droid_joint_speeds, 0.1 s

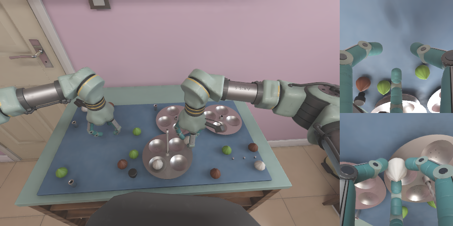R joints 82 21 -90 102 -130 106 103, 462 -40 93, -2 3 -100, -57 82 3, 30, tips 0 -22 146, 20 11 147, -20 12 147. L joints 79 51 -87 107 -137 105 36, 495 277 84, 9 5 -99, 98 19 10, 46, tips 0 31 147, 27 -16 146, -27 -15 147. Torso joints 363. Base. Camera 107 7 599, 69 5 -72, 7 -100 0

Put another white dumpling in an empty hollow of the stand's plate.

[0.05, -0.25, -0.12, -0.25, 0.12, -0.09, -0.61, 0.89, 0.000, 0.000, 0.000, 0.000, 0.000, 0.000, 0.000, 0.000, 0.000, 0.05, -0.01, -0.07, -0.73, 0.13, -0.27, -0.81, 0.67, 0.000, 0.000, 0.000, 0.000, 0.000, 0.000, 0.000, 0.000, 0.000, 0.000, 0.000, 0.000, 0.00]
